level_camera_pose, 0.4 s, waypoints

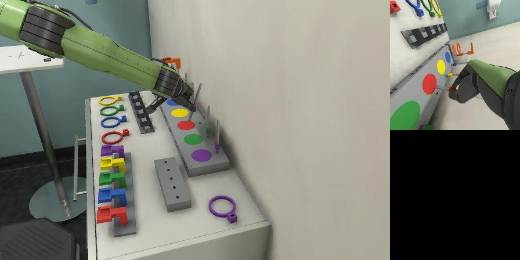R -12 496 910, 58 77 26, -32 -8 94, 3, tips 17 34 124, 16 60 125, 7 45 65, -10 42 57. Base. Camera 602, 0 54 84, 100 0 0
R497624477558577526468492594003t500500500i500500500m500500500r500500500 B500500500

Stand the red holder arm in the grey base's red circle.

R501625480575561526466502594000t500504499i501495499
